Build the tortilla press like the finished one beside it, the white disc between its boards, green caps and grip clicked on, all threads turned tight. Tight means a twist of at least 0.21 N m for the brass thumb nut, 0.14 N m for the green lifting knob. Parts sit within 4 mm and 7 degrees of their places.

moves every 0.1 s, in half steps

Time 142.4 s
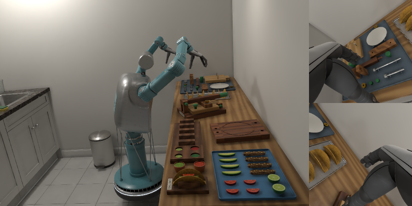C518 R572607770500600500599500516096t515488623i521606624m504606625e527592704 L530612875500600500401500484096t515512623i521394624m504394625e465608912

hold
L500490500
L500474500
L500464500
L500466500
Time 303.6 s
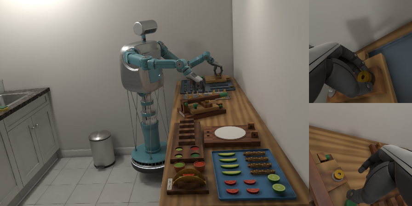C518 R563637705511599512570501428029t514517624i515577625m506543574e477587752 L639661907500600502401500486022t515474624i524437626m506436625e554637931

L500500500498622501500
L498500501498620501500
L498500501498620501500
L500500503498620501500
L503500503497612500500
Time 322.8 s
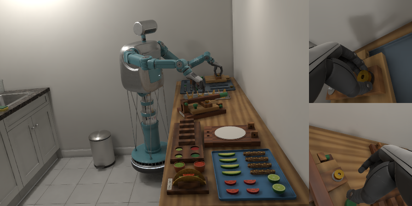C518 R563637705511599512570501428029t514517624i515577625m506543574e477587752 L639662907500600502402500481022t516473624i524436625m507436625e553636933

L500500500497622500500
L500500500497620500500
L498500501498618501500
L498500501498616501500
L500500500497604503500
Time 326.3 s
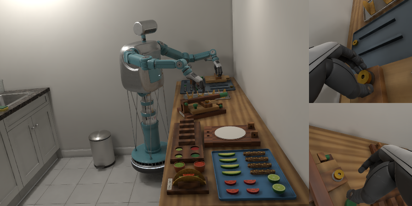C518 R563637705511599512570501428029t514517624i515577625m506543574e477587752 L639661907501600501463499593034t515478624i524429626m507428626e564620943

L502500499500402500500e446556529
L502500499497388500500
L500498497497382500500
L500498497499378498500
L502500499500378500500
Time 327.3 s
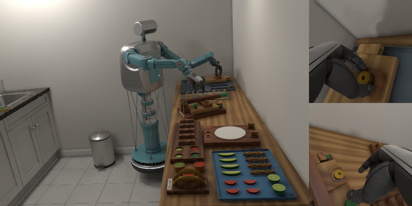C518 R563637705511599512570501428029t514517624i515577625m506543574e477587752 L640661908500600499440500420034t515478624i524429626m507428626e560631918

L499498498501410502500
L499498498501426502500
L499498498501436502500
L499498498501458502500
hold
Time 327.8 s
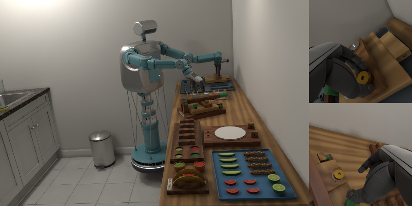C518 R563637705511599512570501428029t514517624i515577625m506543574e477587752 L640661907499600500500500400034t515478624i524429626m507428626e570612903

hold
hold
hold
hold
L500502500
hold
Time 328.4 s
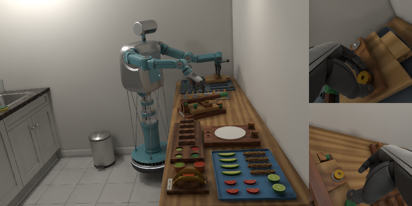C518 R563637705511599512570501428029t514517624i515577625m506543574e477587752 L639661907499600500501500400034t515478624i524429626m507428626e570611903

L499502498
hold
hold
Lt500497500i499503500m500503500
Lt500494500i499506500m500506500
Lm500506500
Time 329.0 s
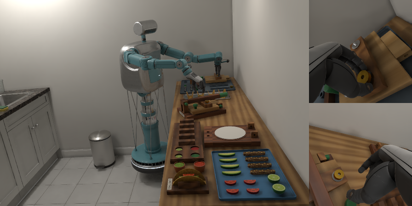C518 R563637705511599512570501428029t514517624i515577625m506543574e477587752 L639661907499600500501500400027t515475625i524433626m507432626e570611903

Lt500495500i500506500m500506500
Lt500501500i500506500m500506500
Lt500497499i500502499m499503499
Lt501492498i500503499m499504498
Lt501486496i499504498m499504497
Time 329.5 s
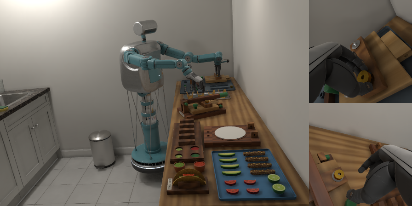C518 R563637705511599512570501428029t514517624i515577625m506543574e477587752 L639662907499600500501500400023t515474624i524435626m506435626e570611903

L500500500500502500500m500505498
L501500502500524500500t501487497i499506498m500506498
L501498502500550500500
L500498500500562500500
L501500502499572498500
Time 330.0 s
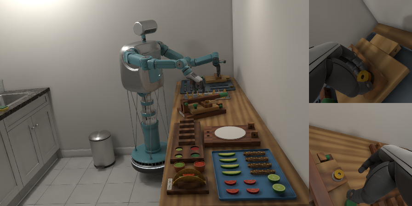C518 R563637705511599512570501428029t514517624i515577625m506543574e477587752 L639662907499600500466500406022t516473624i524435625m506436626e565623908

L503500500499592498500
L502500499500612500500e457558596
L500500500500620500500
L500500500500622500500
L499500498499622498500
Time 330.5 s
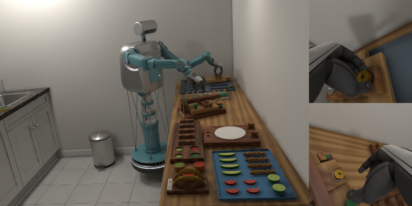C518 R563637705511599512570501428029t514517624i515577625m506543574e477587752 L639662907500600502402500481022t516472624i524435625m506436625e554636932

L499500498497622500500
L499500498498620501500
L500500500498620501500
L500500500498618501500
L501500502497612500500
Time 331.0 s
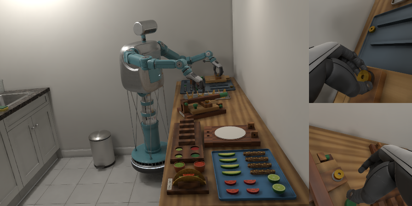C518 R562637705511599512570501428029t514517624i515577625m506543574e477587752 L639662907500600501438499579022t516472624i524435625m506436625e558627947

L501498502497594500500t499488497m500505498
L501500502497578500500
L501500502500572500500
L500498500502552499500
L500498500502524499500
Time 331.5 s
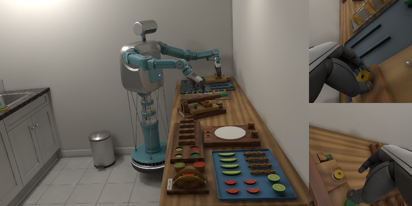C518 R563637705511599512570501428029t514517624i515577625m506543574e477587752 L639662907501600500495500600022t516472624i524435625m506436625e571611936

L498498501500506500500
hold
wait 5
Lt499492498i499505499m500504499
L498496501t500498500i500501500m500501500
Lt500501500i500499500m500499500
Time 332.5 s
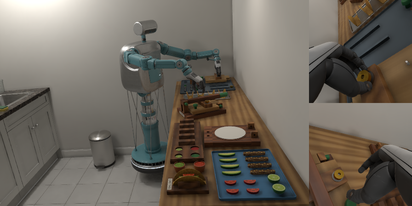C518 R563637705511599512570501428029t514517624i515577625m506543574e477587752 L639662907501600500496500600023t515473624i524435626m506435626e571610936

Lt500501500i500499500m500499500
Lt500502500i500498500m500498500
L500500500t500503500i500498500m500498500
Lt500504500i500496500m500495499
hold
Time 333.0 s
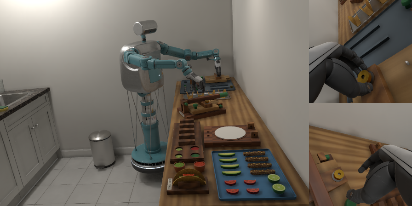C518 R563637705511599512570501428029t514517624i515577625m506543574e477587752 L639661907501600500496500600030t515476624i524431626m506431626e571610936

hold
Lm500499500
L500500500500494500500
L500500500500468500500
L500500500500444500500
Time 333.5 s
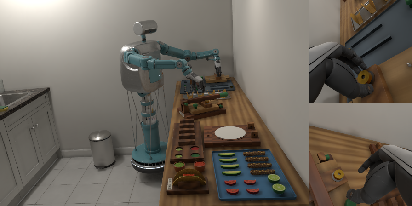C518 R563637705511599512570501428029t514517624i515577625m506543574e477587752 L639661907500600500486500599034t515478624i524429626m506428625e569614938

L498500501500432500500
L500500500500418500500
L502500499500402500500e445552532
L500500497499390498500
L500498497499384498500
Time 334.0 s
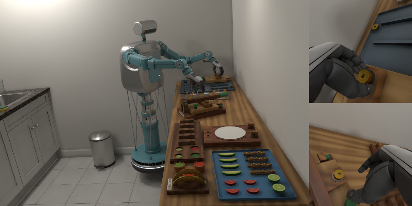C518 R563636705511599512570501428029t514517624i515577625m506543574e477587752 L639662907500600502419499559034t515478624i524429626m506428625e556628948

L502498499499382498500
L502500499499380498500
L502500499500380500500
L502498499500380500500
L502498499500380500500
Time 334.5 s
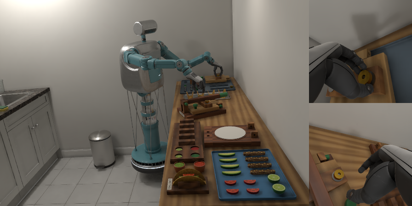C518 R562637705511599512570501428029t514517624i515577625m506543574e477587752 L639661907500600500410500456034t515478624i524429626m506428625e556635931

L500500500501380502500
L499500498501390502500
L497498497501406502500
L499498498501416502500
L499498498501442502500
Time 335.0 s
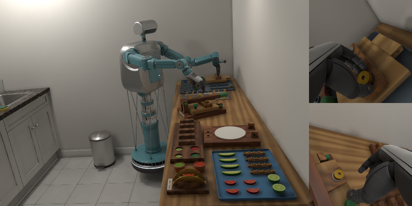C518 R563637705511599512570501428029t514517624i515577625m506543574e477587752 L639661908500600500484500401034t515478624i524429626m506428625e566620907

L499498498501474502500
hold
L500500500
Lt500498500i500502500m500501500
Lt500494500i500506500m500505500
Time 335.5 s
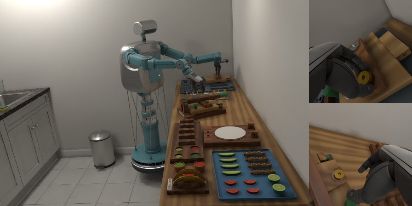C518 R563637705511599512570501428029t514517624i515577625m506543574e477587752 L639661907499600500495500400033t515477624i524430626m506429625e568615904

hold
Lt500495500i500506500m500505500
Lt500501500i500506500m500505500
Li500502500m500505500
Lm500505500
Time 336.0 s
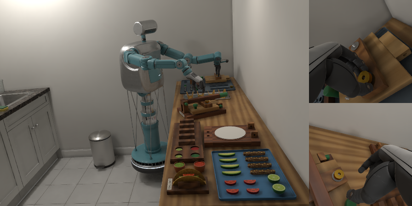C518 R563637705511599512570501428029t514517624i515577625m506543574e477587752 L639661907499600500495500400025t515476625i525436626m506436626e568615905

Lt500493499i499504499m500501499
Lt501487497i499506498m500502498
Lt501486497i499507498
L500500500500502500500m500504498
L500500500500524500500
L500500500500556500500
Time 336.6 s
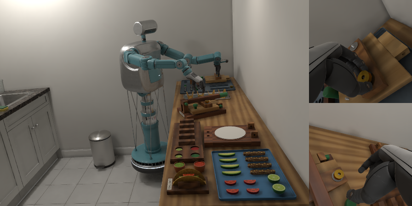C518 R563637705511599512570501428029t514517624i515577625m506543574e477587752 L639661907499600500488500401022t515473624i525437626m506435625e567618906

L500500500500580500500
L500500500500594500500t501488497i498507498m500505498e458570582
L500500500500602500500t501486497i498508498m500506498
L500500500500606500500t500485496
L500500500500606500500i498509497m500506498
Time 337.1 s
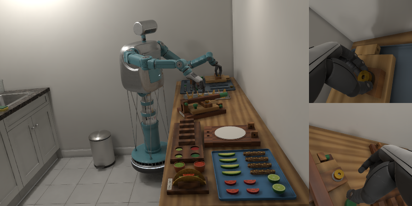C518 R563637705511599512570501428029t514517624i515577625m506543574e477587752 L639661907500600501417500444021t516472624i524437626m506436625e557634926

L500500500498604501500
L500500500498604501500
L500500500497606500500
L500500500497606500500
L500500503498604501500
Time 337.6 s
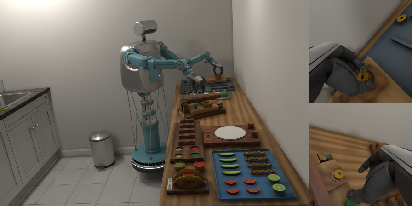C518 R562637705511599512570501428029t514517624i515577625m506543574e477587752 L639662907500600502407500536020t518472624i523437626m506436625e554632946

L500500503498604501500t496487497
L501500502497604500500
L503498503497592500500t493487496
L501498502497554500500
L503498500498520501500t491486496i500509498
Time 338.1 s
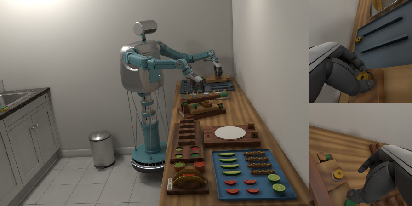C518 R563637705511599512570501428029t514517624i515577625m506543574e477587752 L639662907501600500460500592020t520472624i523438625m506436625e563621945

L502498499498504501500
Lt491486496i499506499
Lt494490497i499504499m500505498
Lt499497499i499500499m500502499
Lt502501500i500499500m500500499
